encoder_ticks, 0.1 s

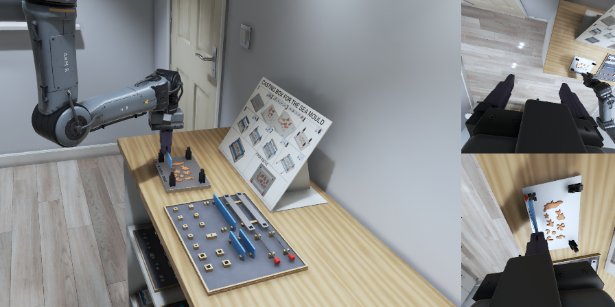R joints -6 2 -32 102 -18 -96 -36, 320 -30 96, 0 0 -100, 100 -6 0, 3. L joints 153 49 -142 106 -83 35 131, 440 374 555, 0 0 -100, 0 -100 0, 94. Torso joints 726. Base. Camera -6 -1152 665, 39 81 -44, 91 -40 8
1976,2069,1684,3210,1839,954,1637,3,3791,2607,433,3256,1107,2450,3540,94,726,0,0,2048

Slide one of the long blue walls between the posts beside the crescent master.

1976,2070,1687,3205,1838,960,1635,0,3791,2607,433,3256,1107,2450,3540,94,726,0,0,2048
